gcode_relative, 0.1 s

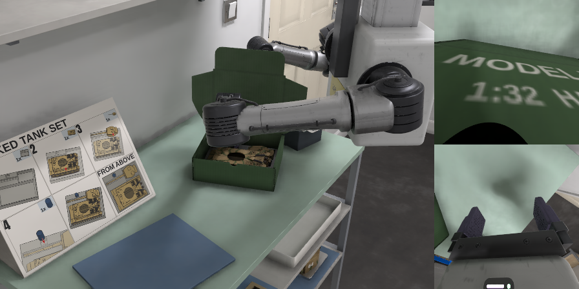R 304 -450 107, 33 0 -94, 0 -100 0, 94. L 359 -194 46, -9 -33 -94, -96 28 -1, 24. Base. Camera 481 1198 832, -5 -87 -49, -100 5 1

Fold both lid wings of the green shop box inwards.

T2 G91 G1 X1.2 Y5.9 Z16.8 A0.0 B0.0 C0.0 S31.9
